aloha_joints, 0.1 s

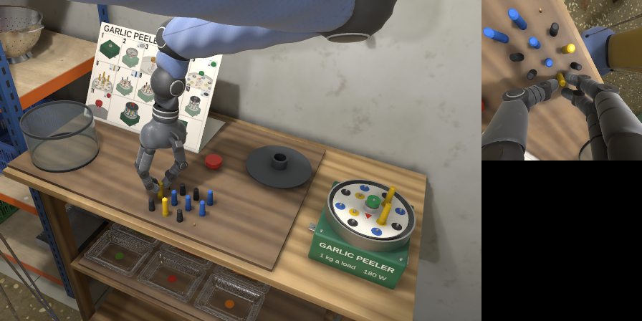R joints 80 22 -117 110 -67 -9 11, 522 -52 65, -18 -4 -98, -95 26 17, 6, tips 0 -17 176, 15 14 178, -15 9 178. Torso joints 914. Camera 114 -702 752, 57 53 -63, 72 -69 7
[1.395, 0.390, -2.046, 1.916, -1.161, -0.156, 0.188, 0.04, 0.000, -0.017, 0.176, 0.015, 0.014, 0.178, -0.015, 0.009, 0.178, 0.914]

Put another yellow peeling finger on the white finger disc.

[1.395, 0.390, -2.046, 1.916, -1.161, -0.155, 0.188, 0.00, 0.000, -0.001, 0.169, 0.015, 0.002, 0.173, -0.015, -0.001, 0.173, 0.914]
